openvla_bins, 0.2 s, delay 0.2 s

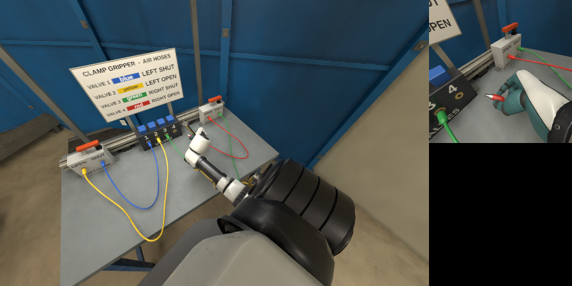R -126 -37 858, -59 19 79, 55 -62 56, 4, tips 16 33 125, 16 58 125, 7 45 63, -10 42 56, -22 41 51. Base. Head -48 49. Camera 688, 0 -65 -76

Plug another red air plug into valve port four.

114 129 123 116 139 151 0 128 128 128 128 128 128 128 128 128 128 128 128 128 128 128 128 128 128 128 128
